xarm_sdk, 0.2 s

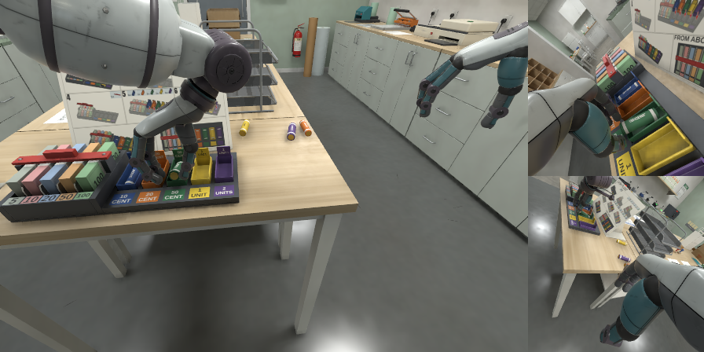R 670 -461 173, 0 0 -100, 62 78 0, 88, tips 21 3 153, 30 112 154, 6 112 155. L 683 141 65, -17 8 -98, 0 -100 -8, 30, tips 21 -33 153, 30 -83 155, 6 -83 155. Base. Head -7 39. Camera 266 -11 369, 78 -9 -62, -12 -99 0
right.set_servo_cartesian([670.1, -461.0, 173.5, -179.8, 0.2, 141.6])
right.set_gripper_position(631)
right.move_thumb(21.3, 3.3, 153.5)
right.move_index(30.0, 112.2, 154.3)
right.move_middle(5.7, 112.0, 154.5)
left.set_servo_cartesian([682.7, 141.4, 64.8, -175.5, 9.9, 0.8])
left.set_gripper_position(213)
left.move_thumb(21.2, -32.7, 152.8)
left.move_index(30.0, -82.8, 154.7)
left.move_middle(6.0, -83.1, 154.5)
base.move(0.0, 0.0, 0.0)
head.move(-6.9, 38.6)

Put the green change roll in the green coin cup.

right.set_servo_cartesian([670.1, -460.6, 173.6, -179.8, 0.2, 141.6])
right.set_gripper_position(633)
right.move_thumb(21.3, 3.6, 153.5)
right.move_index(30.0, 112.5, 154.3)
right.move_middle(5.7, 111.8, 154.5)
left.set_servo_cartesian([674.0, 152.3, 66.4, -174.1, 5.1, 0.5])
left.move_thumb(21.3, -32.0, 153.2)
left.move_index(30.0, -82.6, 154.8)
left.move_middle(6.1, -83.2, 154.5)
base.move(0.1, 0.1, 0.0)
